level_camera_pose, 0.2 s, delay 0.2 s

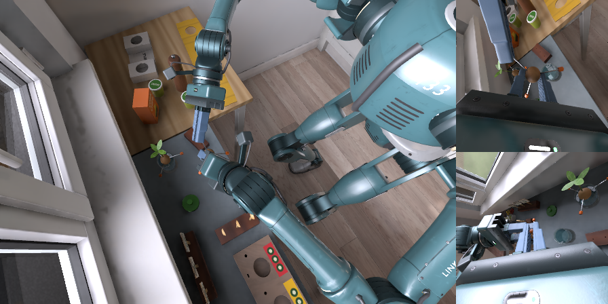R -82 522 256, -18 54 -82, -56 63 54, 7. L -61 568 222, -47 65 59, 75 65 -13, 27. Base. Camera 717, -2 92 38, 100 2 0
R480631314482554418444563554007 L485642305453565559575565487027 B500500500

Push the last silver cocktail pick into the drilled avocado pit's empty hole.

R479629314482554418445563554000 L484641306453565560574566487000
